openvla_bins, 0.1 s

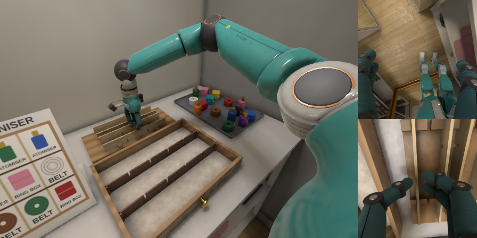R -179 26 676, -2 79 62, -62 -49 61, 14, tips 0 -16 145, 12 15 146, -12 15 146. L -137 386 -72, 2 81 58, -17 -57 80, 126, tips 0 75 145, 12 -74 147, -12 -74 147. Base. Camera 1323, -2 -81 -58

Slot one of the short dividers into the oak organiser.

128 132 131 128 128 128 28 128 128 128 128 128 128 128 128 128 128 128 128 128 128 128 255 128 128 128 128 128 128 128 128 128 128 128 128
